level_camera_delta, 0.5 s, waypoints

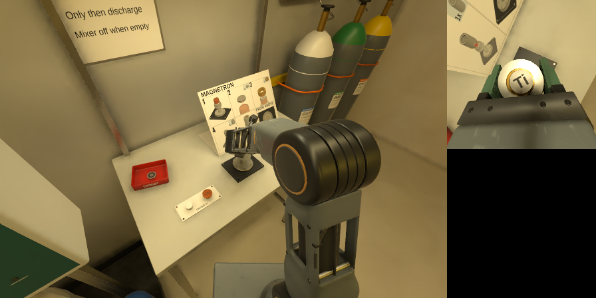R 89 517 545, 26 70 66, 93 0 -36, 59. Base. Head 1 44. Camera 637, 0 70 71, 100 0 0

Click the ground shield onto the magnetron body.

R500500500499500500526 B500500500
